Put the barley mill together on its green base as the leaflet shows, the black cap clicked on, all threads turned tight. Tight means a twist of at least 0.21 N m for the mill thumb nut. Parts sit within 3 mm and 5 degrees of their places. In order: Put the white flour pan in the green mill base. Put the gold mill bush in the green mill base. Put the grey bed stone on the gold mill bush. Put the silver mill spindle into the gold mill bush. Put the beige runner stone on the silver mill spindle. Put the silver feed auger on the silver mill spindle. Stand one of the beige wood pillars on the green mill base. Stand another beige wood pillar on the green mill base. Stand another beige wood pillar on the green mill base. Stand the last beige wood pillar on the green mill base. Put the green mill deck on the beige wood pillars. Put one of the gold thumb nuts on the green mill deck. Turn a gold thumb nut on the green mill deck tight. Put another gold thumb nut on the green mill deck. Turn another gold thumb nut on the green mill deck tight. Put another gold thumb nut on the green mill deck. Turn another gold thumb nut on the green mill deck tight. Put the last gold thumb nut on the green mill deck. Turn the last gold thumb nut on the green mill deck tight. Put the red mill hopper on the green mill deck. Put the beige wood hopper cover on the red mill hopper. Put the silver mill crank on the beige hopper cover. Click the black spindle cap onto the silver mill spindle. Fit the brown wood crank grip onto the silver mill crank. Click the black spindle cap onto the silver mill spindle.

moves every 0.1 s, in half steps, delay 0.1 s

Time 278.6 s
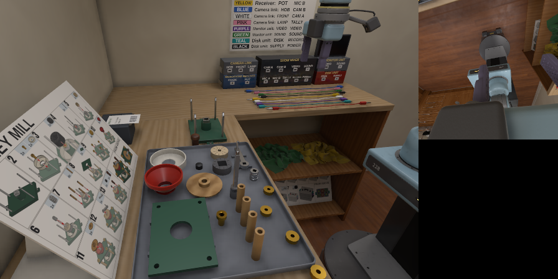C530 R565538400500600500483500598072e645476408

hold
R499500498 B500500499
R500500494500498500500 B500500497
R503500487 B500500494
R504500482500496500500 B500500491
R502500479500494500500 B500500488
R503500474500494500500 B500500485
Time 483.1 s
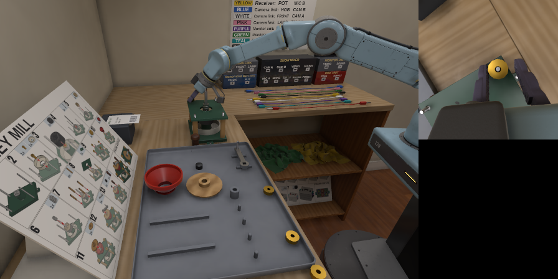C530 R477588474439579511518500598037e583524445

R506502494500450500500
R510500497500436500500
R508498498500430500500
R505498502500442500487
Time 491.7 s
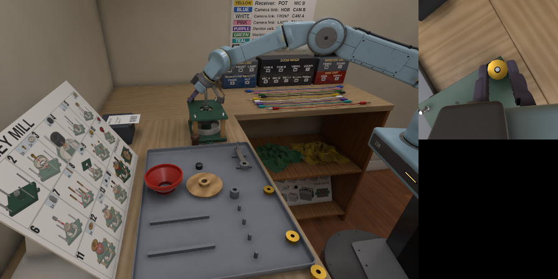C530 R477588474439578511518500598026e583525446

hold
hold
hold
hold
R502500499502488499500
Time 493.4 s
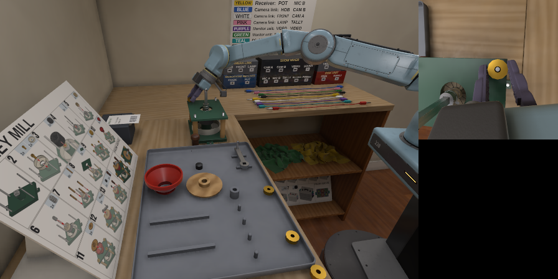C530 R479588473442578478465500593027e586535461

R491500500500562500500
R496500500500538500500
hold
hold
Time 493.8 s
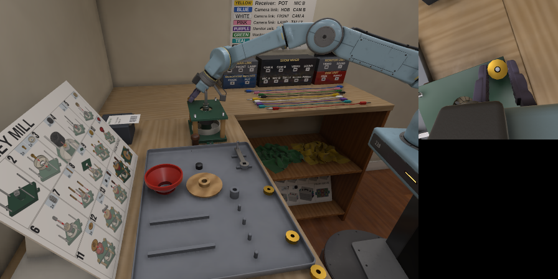C530 R478588474438579500501500600027e584526451

R500500500500504500500
R498500501500518500500
R497500502500532500500
R497500502500524500500
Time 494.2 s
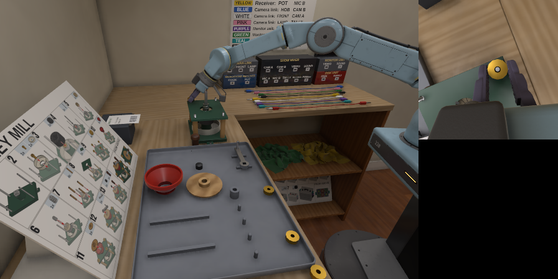C530 R478588474438579502504500600027e584525448

hold
hold
R500500500500500500510
hold
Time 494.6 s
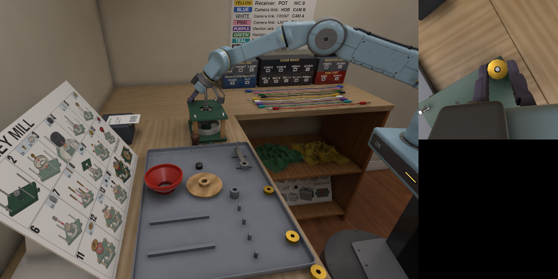C530 R477588474439579511518500598027e582525445

hold
hold
R500500500500496500500
R503500496500472500500
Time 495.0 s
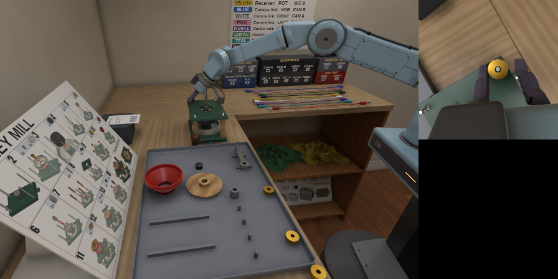C530 R477588474439579511518500598037e582525444

R507502492500444500500
R509500500500432500500
R508498502500430500483
R506498503498452501500
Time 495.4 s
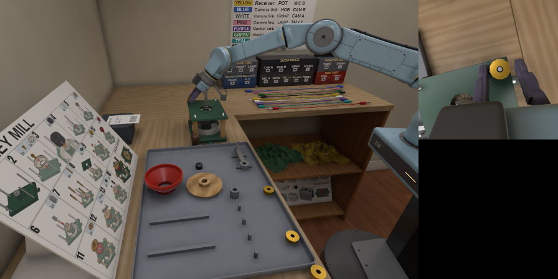C530 R478588473439579490484500599037e585528455

R504500503498480501500
hold
hold
hold
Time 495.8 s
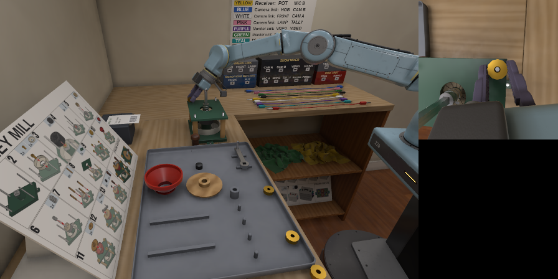C530 R479588473442579477464500593026e585536460

hold
R496500497500522500490
R494500497500550500500
R493500499500564500500
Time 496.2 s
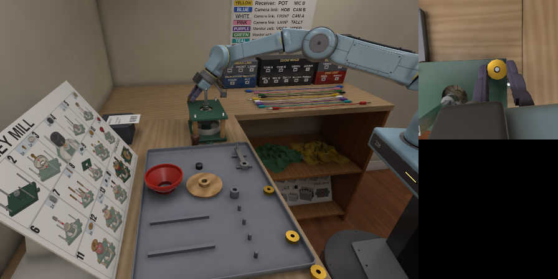C530 R478588474440579484475500597025e585534459

R495500498500546500500
R497500499500520500500
hold
hold
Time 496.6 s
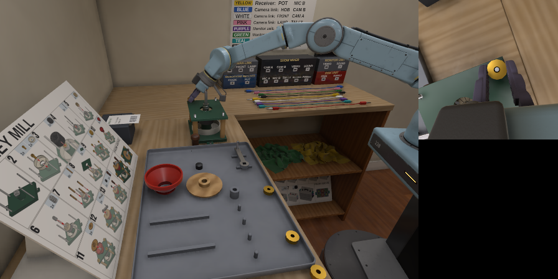C530 R478588474438579501501500600025e584526451

R497500499500518500500
R496500500500534500500
R497498499500526500500
hold
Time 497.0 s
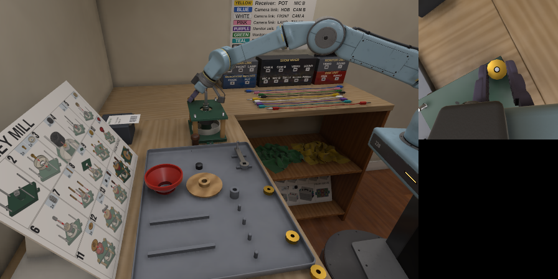C530 R477588474439579510517500599025e583525446

hold
hold
R499498498500500500511
hold
